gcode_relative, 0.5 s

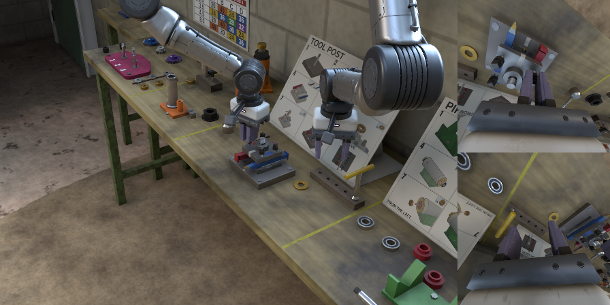R 46 -214 163, 0 0 -100, -73 68 0, 50. L -10 34 105, 0 0 -100, -24 97 0, 9. Base. Camera -717 -904 818, 47 69 -55, 82 -57 -1

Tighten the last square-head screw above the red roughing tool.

T2 G91 G1 X0.3 Y-0.7 Z0.1 A0.1 B-0.1 C-35.0 S6.0
